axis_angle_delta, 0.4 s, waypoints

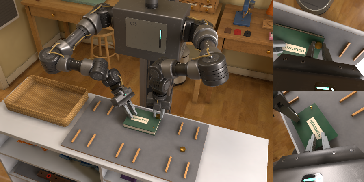R 415 36 51, 23 61 -76, 94 -35 0, 20. L 378 156 51, 0 0 -100, -5 100 0, 24. Base. Camera 1309 403 1053, -70 -27 -66, -35 94 -1

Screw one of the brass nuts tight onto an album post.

right position: 0.0 -0.1 -0.3; rotation: -0.98 0.02 0.20 0.4
left position: 0.0 0.0 0.0; rotation: 0.00 0.00 -1.00 7.7; gripper: 1.4
base: 0.0 0.0 0.0
